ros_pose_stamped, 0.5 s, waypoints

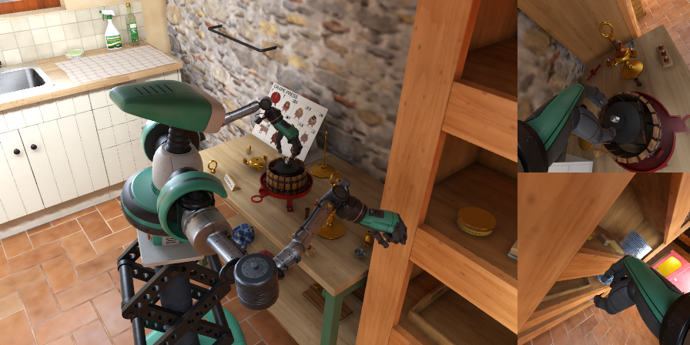R 555 -399 1060, 36 -21 -91, 79 -45 42, 18, tips 15 24 124, 15 70 126, 6 43 74, -10 40 66, -21 39 60. L 524 310 958, 3 0 -100, -67 74 -2, 50, tips 15 -14 125, 24 -80 125, 6 -80 126, -10 -39 65, -21 -39 59. Base. Camera -86 -1150 1889, 26 80 -55, 95 -32 -1
right_pose: {position: {x: 0.5547, y: -0.3990, z: 1.0604}, orientation: {x: 0.845, y: 0.490, z: 0.104, w: 0.186}}
right_gripper: {position: 0.0179}
right_thumb: {thumb_x: 0.0148, thumb_y: 0.0237, thumb_z: 0.1241}
right_index: {index_x: 0.0152, index_y: 0.0700, index_z: 0.1257}
right_middle: {middle_x: 0.0063, middle_y: 0.0431, middle_z: 0.0737}
right_ring: {ring_x: -0.0098, ring_y: 0.0399, ring_z: 0.0662}
right_little: {little_x: -0.0211, little_y: 0.0393, little_z: 0.0599}
left_pose: {position: {x: 0.5237, y: 0.3101, z: 0.9584}, orientation: {x: -0.359, y: 0.933, z: -0.004, w: 0.013}}
left_gripper: {position: 0.0504}
left_thumb: {thumb_x: 0.0153, thumb_y: -0.0142, thumb_z: 0.1246}
left_index: {index_x: 0.0242, index_y: -0.0795, index_z: 0.1255}
left_middle: {middle_x: 0.0064, middle_y: -0.0796, middle_z: 0.1257}
left_ring: {ring_x: -0.0098, ring_y: -0.0393, ring_z: 0.0647}
left_little: {little_x: -0.0212, little_y: -0.0391, little_z: 0.0594}
base: {forward: 0.0000, left: 0.0000, turn_left: 0.000}

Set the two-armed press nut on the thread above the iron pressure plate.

right_pose: {position: {x: 0.5547, y: -0.3989, z: 1.0604}, orientation: {x: 0.845, y: 0.490, z: 0.104, w: 0.186}}
right_gripper: {position: 0.0178}
right_thumb: {thumb_x: 0.0147, thumb_y: 0.0238, thumb_z: 0.1241}
right_index: {index_x: 0.0150, index_y: 0.0690, index_z: 0.1257}
right_middle: {middle_x: 0.0059, middle_y: 0.0435, middle_z: 0.0731}
right_ring: {ring_x: -0.0099, ring_y: 0.0398, ring_z: 0.0661}
right_little: {little_x: -0.0217, little_y: 0.0394, little_z: 0.0594}
left_pose: {position: {x: 0.5236, y: 0.3101, z: 0.9800}, orientation: {x: -0.359, y: 0.933, z: -0.004, w: 0.012}}
left_gripper: {position: 0.0524}
left_thumb: {thumb_x: 0.0153, thumb_y: -0.0129, thumb_z: 0.1246}
left_index: {index_x: 0.0242, index_y: -0.0806, index_z: 0.1255}
left_middle: {middle_x: 0.0064, middle_y: -0.0806, middle_z: 0.1257}
left_ring: {ring_x: -0.0098, ring_y: -0.0399, ring_z: 0.0658}
left_little: {little_x: -0.0209, little_y: -0.0392, little_z: 0.0596}
base: {forward: -0.0001, left: 0.0000, turn_left: 0.000}
